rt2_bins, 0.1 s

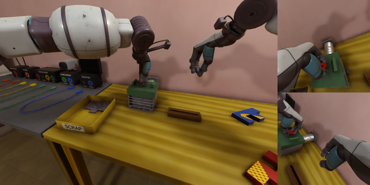R 788 -216 218, 10 3 -99, 96 27 11, 15, tips 21 40 153, 30 76 154, 6 76 154. L 820 30 145, 0 -1 -100, -100 -9 0, 21, tips 21 -36 153, 31 -78 154, 5 -76 154. Base. Head 5 27. Camera 269 8 354, 89 8 -45, 9 -100 0

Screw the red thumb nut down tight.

0 128 128 128 128 128 128 223 128 128 128 128 128 128 128 128 128 127 127 128 128 128 97 243 128 124 126 127 130 127 128 130 127 128 128 128 128 128
